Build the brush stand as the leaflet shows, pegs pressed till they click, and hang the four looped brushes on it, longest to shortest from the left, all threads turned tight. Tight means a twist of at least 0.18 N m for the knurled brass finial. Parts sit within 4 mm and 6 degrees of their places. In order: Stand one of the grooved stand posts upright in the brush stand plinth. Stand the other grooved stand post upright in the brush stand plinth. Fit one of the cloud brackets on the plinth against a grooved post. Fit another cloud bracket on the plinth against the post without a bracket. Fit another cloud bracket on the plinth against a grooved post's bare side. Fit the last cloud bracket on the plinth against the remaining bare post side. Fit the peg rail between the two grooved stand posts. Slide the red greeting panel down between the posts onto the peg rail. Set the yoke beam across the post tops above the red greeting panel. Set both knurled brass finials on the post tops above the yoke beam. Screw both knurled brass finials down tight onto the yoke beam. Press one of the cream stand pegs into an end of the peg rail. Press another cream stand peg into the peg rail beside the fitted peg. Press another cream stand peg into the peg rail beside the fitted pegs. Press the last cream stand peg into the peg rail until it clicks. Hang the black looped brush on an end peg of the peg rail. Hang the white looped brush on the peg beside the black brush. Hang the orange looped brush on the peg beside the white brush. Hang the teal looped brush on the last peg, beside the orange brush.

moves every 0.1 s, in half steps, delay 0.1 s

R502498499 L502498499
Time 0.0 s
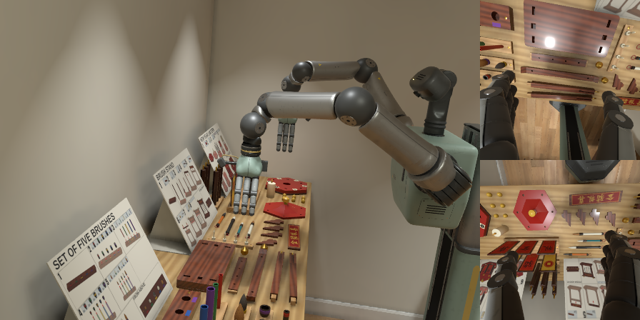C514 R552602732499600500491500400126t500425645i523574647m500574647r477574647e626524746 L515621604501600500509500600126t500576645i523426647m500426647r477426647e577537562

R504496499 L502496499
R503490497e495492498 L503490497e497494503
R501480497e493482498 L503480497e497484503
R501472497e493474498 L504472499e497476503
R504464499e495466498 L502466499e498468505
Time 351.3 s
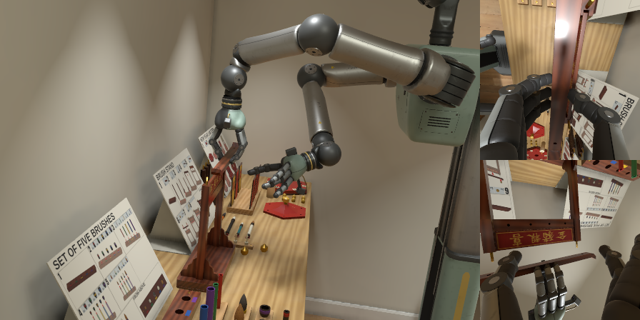C514 R523604608410534474527500404120t500430645i523603629m500568647r477603629e566531693 L498590611500600500401500515021t500519644i523482647m500481646r477481646e549495562

R504500499
R504502499 L506498498
hold
hold
L493498505497500499500
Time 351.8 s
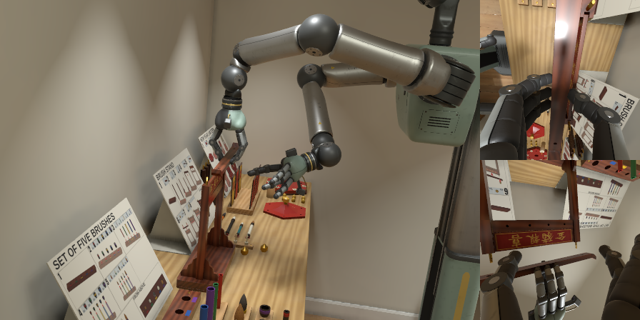C514 R523605607410534474528500404120t500430645i523603629m500568647r477603629e566532692 L498590611500600500401500515021t500520644i523482647m500481646r477481646e549495561

L479500508496500500500
L468502512492500501500
L464502512492500501500
L478504510494500500500
L493506505
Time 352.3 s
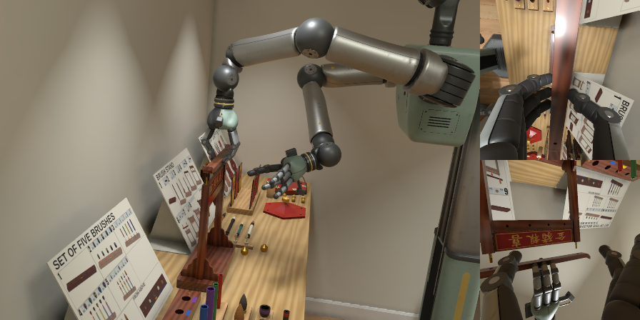C514 R523605607410534474528500404120t500430645i523603629m500568647r477603629e566532692 L491590612501600495401501515021t500520644i523482647m500481646r477481646e549498573

L502504499
hold
hold
hold
hold
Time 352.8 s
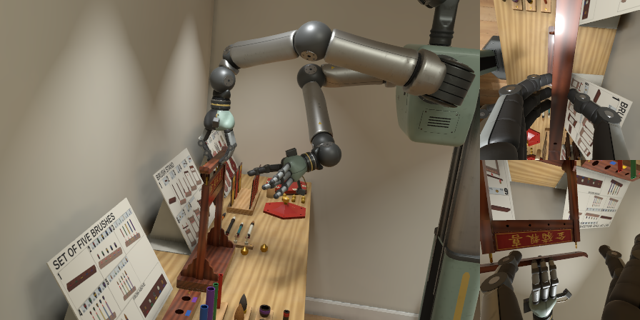C514 R523604607410534474528500404120t500430645i523603629m500568647r477603629e566532692 L490592613500600494401501515021t500520644i523482647m500481646r477481646e549499576

hold
L505498502
hold
L505498502
hold
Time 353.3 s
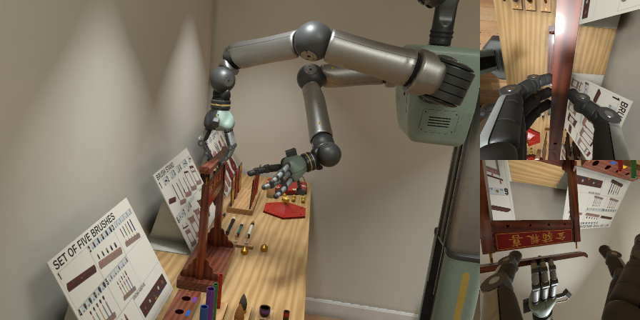C514 R523604608410534474528500404120t500430645i523603629m500568647r477603629e566532692 L490592613500600494401501515021t500520644i523482647m500481646r477481646e549499576

hold
hold
L504500499
L504504499
L504506500
L504508500
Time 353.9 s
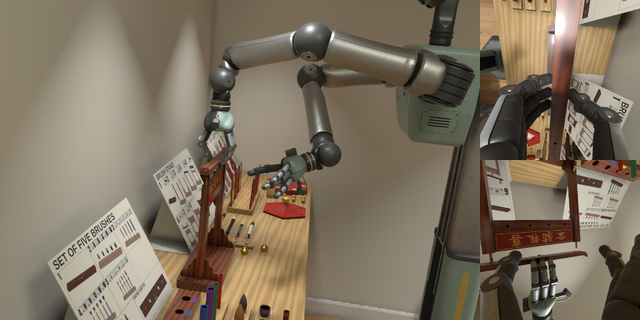C514 R523604608410534474528500404120t500430645i523603629m500568647r477603629e566532692 L490593613500600494401501515021t500520644i523482647m500481646r477481646e549500576

L504506499
L503504492
L503500490
L502498489
L502498489
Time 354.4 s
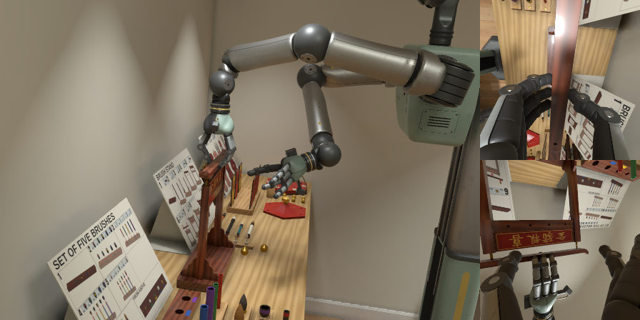C514 R523604608410534474528500404120t500430645i523603629m500568647r477603629e566532692 L489594612500600494401501515021t500520644i523482647m500481646r477481646e548501575

L502498489
L503500492
L505504496502500499500
L504508499504500499500
L504510499504500500500
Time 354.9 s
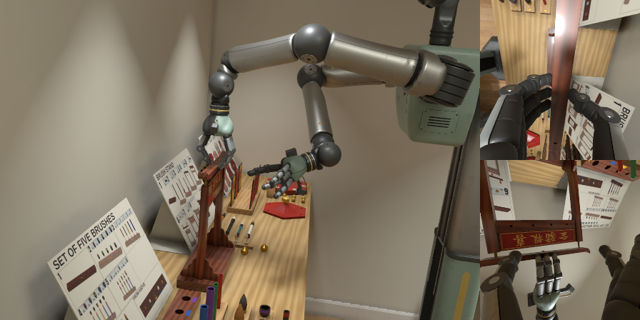C514 R523604608410534474528500404120t500430645i523603629m500568647r477603629e566532692 L489595610501600495401502516021t500520644i523482647m500481646r477481646e548501573

L505508502504500500500
L505506507
L505506509
L505504509502500499500
L506502511
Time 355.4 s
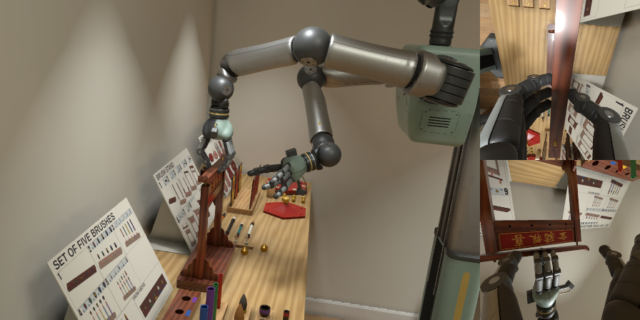C514 R523604607410534474528500404120t500430645i523603629m500568647r477603629e566532692 L489598611501600497401501516021t500520644i523482647m500481646r477481646e548503572

L506502511
L505504507
L505506502
L504508500
L504508500
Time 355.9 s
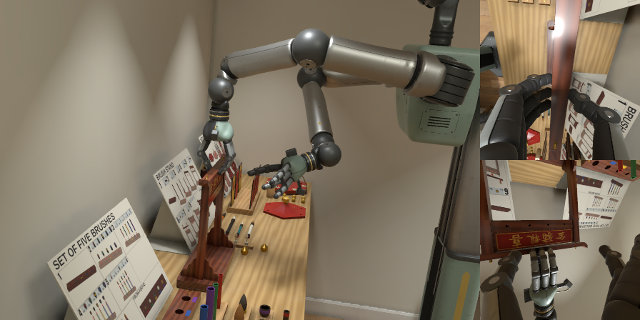C514 R523604608410534474528500404120t500430645i523603629m500568647r477603629e566532692 L490600613501600498401502516021t500520644i523482647m500481646r477482646e547504573

L504508500t500481493i500514495
L504498500
L503496501500500500500
hold
L504498499
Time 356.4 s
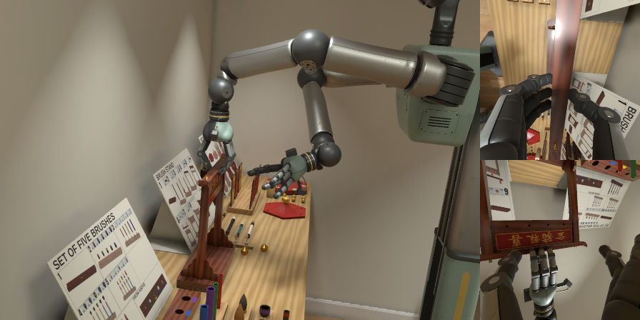C514 R523605608410534474528500404120t500430645i523603629m500568647r477603629e566532692 L489600613501600498401501515021t500520645i523482647m500482646r477482646e547504573

hold
hold
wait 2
Lt500488496i500508497m500506498r500506498
Lt500498500i500501500m500501500r500501500
Lt500501500i500499500m500499500r500499500
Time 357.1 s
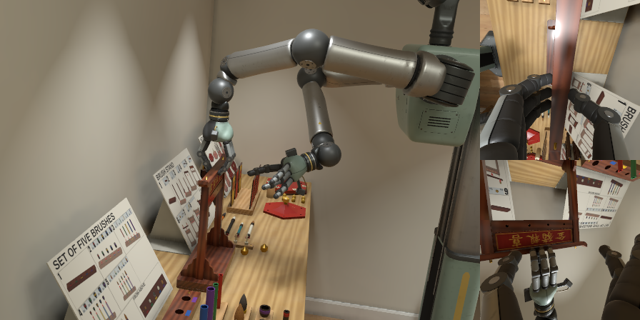C514 R523604607410534474528500404120t500430645i523603629m500568647r477603629e566532692 L490600613501600498401501515021t500520645i523482647m500482646r477482646e547504573

L504500500
L504500500t500501500i500499500m500499500r500499500
Lm500499500r500499500
Lt500504500i500496500m500496500r500496500
Lt500509499i500491499m500492500r500492500
L504498500t500508499i500492499
Lt500505500i500495500
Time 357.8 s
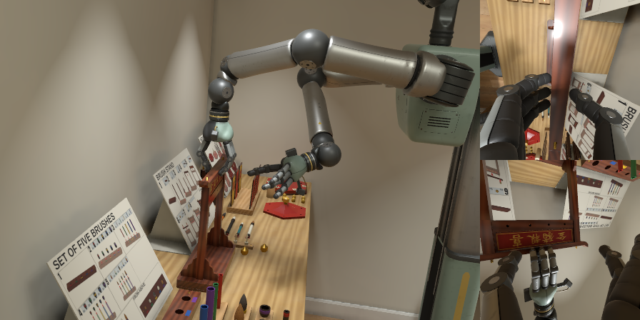C514 R523604608410534474528500404120t500430645i523603629m500568647r477603629e566532692 L490600613501600498401501515030t500525645i523477647m500477646r477477646e547504573

Li500498500
hold
L504488499
L504466500
L504448500
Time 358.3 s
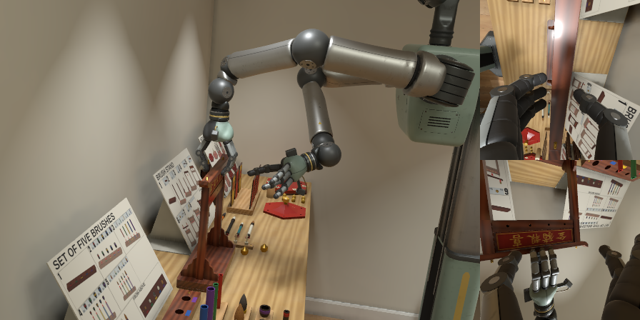C514 R523604608410534474528500404120t500430645i523603629m500568647r477603629e566532692 L490599613501600498401501515040t500530645i523472647m500472646r477472646e547504573

L504442500
L504450500
L504472500
hold
hold
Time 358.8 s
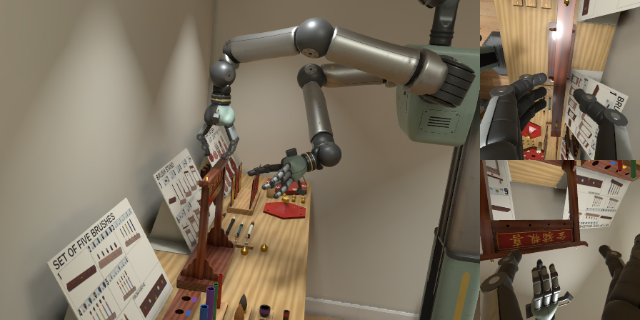C514 R523604607410534474528500404120t500430645i523603629m500568647r477603629e566532692 L490587613501600498401501516040t500530645i523472647m500472646r477472646e549497573

hold
hold
L506498498
hold
hold
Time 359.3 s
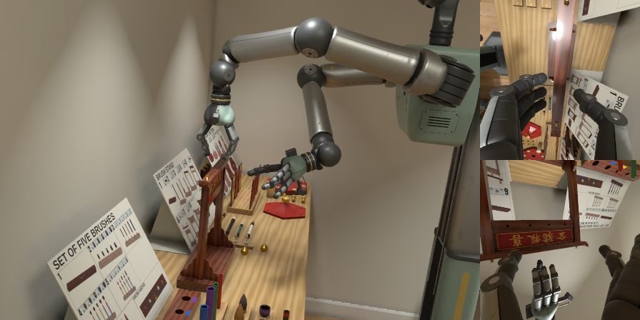C514 R523604608410534474528500404120t500430645i523603629m500568647r477603629e566532692 L490588613501600498401501515040t500530645i523472647m500472646r477472646e549497573

hold
Ri500499501
Rt500499500i500494505m500502500
Rt500496500i500484512m500504500
Rt500495500i500476515m500505500
Rt500495500i500477513m500504500
Ri500484508
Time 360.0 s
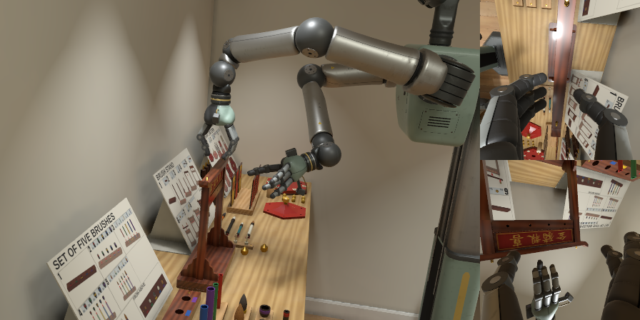C514 R523604608410534474528500404126t500427645i523590639m500572647r477603629e566532692 L490587613501600498401501515040t500530645i523472647m500472646r477472646e549497572

hold
hold
hold
R506508511509494496500t500503500i500497500m500497500
R508518521521486492500t500507500i500493500m500494500
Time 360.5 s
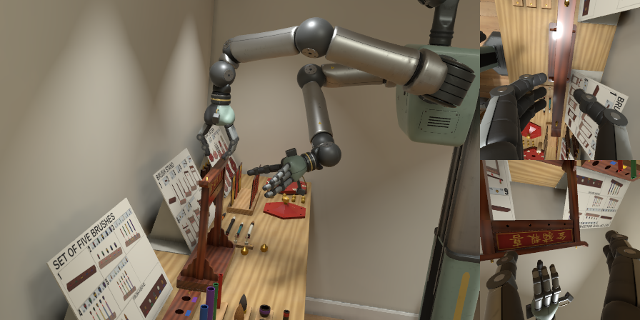C514 R523604608410534474528500404126t500424645i523574647m500574647r477603629e566532692 L490587613501600498401501515040t500530645i523472647m500472646r477472646e549497572

R509528531532480488500t500510500i500491500m500491500
R512534536539474485500t500511500i500490500m500490500
R511538541541472484500t500510500i500490500m500489500
R513538540542472482500t500508500i500489500m500489500
R512540538542472482500t500506500i500489500m500489500
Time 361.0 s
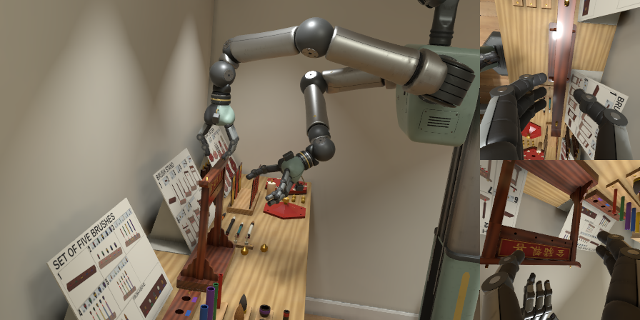C514 R525613615420552471547524415108t500436645i523562647m500561647r477603629e573540712 L490587613501600498401501515040t500530645i523472647m500472646r477472646e549497572

R510540539542472482500t500506500i500489500m500489500
R510540537542472482500t500506500i500489500m500489500e498494501 L503498497
R512542538542470482500t500507500i500489500m500489500e489482489
R510542539540468481500t500508500i500489500m500489500
R510540539535466480500t500509500i500489500m500489500
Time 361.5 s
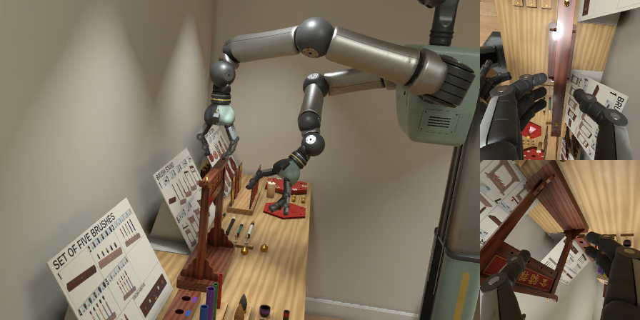C514 R528625626438574476572542444083t500445646i523546647m500545647r477603629e575541717 L490587613501600498401501515040t500530645i523472647m500472646r477472646e549497572

R512538536532464482500t500509500i500488500m500488500
R512540538531460480500t500510500i500488500m500488500
R510540539526458477500t500510500i500495500m500495500
R510540537523458476500t500509499i500495499m500495499
R510540537521458477500t500510499
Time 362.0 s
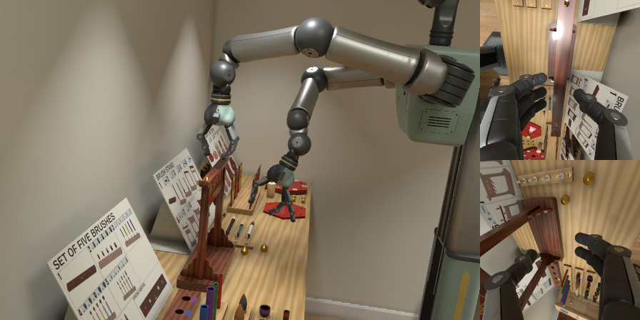C514 R531636636460590482592538486056t500457646i523530647m500530647r477603629e573535715 L490587613501600498401501515040t500530645i523472647m500472646r477472646e549497572

R510540537521456477500t500510500i500497500m500497500
R509540535521456477500t500501500i500499500m500499500
R511540534521458477500t500504499i500495499m500495499r500497502
R511542534521458477500t500502500i500499500m500499500r500500501
R509546531518462480500t500505500
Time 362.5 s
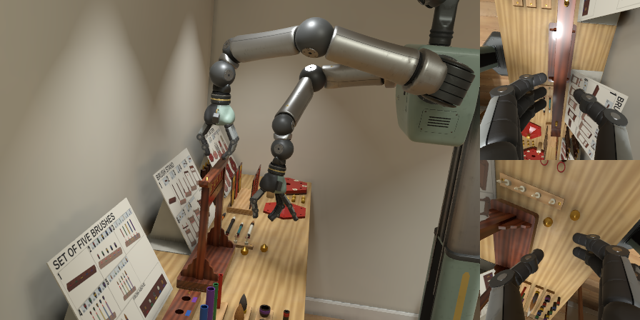C514 R533648646487599491594515531044t500465645i523527646m500527646r477602629e570534708 L490587613501600498401501515040t500530645i523472647m500472646r477472646e549497572

R508554521512474487500t500502500r500502499e490522444
R505560513507484491500t500504499i500498500m500498500r500499501e496532450
R505552507t500501500i500501500m500501500r500501500
R503538503502498499500t500502500
R503524501
